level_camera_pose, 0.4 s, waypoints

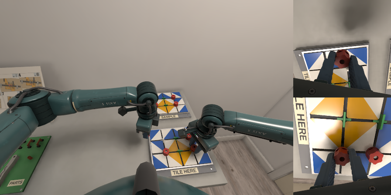R 205 521 254, -1 100 1, -39 -1 92, 25. L 0 457 287, 0 100 0, 24 0 97, 25. Base. Head 0 42. Camera 572, 0 67 74, 100 0 0
R551630314499600501461499592025 L500614322500600500524500597025 B500500500 E500500

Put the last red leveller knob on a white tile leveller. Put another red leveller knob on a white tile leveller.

R551631314499600501547500588000 L500614322500600500524500597000
